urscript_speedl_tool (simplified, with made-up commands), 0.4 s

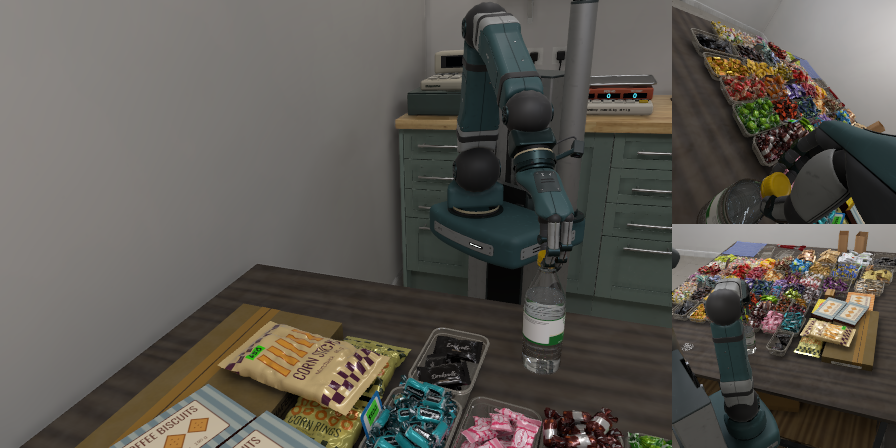R 314 376 737, 0 100 0, -5 0 -100, 24, tips 15 25 124, 21 64 125, 3 63 125. Camera 601, -3 37 93, 100 8 0

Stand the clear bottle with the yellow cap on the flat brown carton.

speedl(in_tool([-0.087, -0.017, -0.157, 0.00, 0.00, 0.18]), a=5)
rq_move(231)
set_thumb([0.002, 0.020, -0.008])
set_index([-0.001, -0.012, -0.004])
set_middle([0.002, -0.006, -0.001])
